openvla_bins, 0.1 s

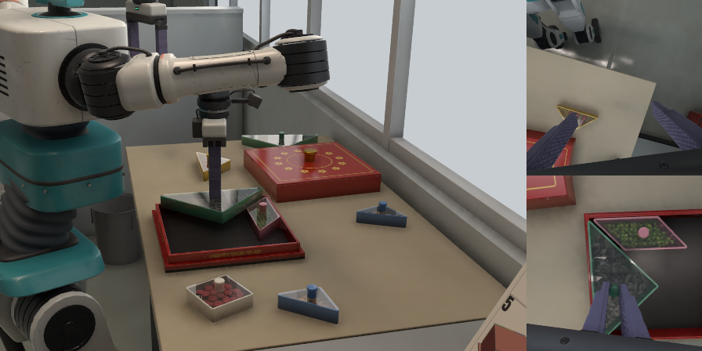R -102 32 1417, -1 94 35, 6 35 -93, 17. L -298 -279 1722, -2 94 35, -62 -28 73, 128. Base. Camera 593, 2 -94 -35

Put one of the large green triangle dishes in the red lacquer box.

128 130 129 128 128 128 0 128 128 128 128 128 128 255 128 128 128
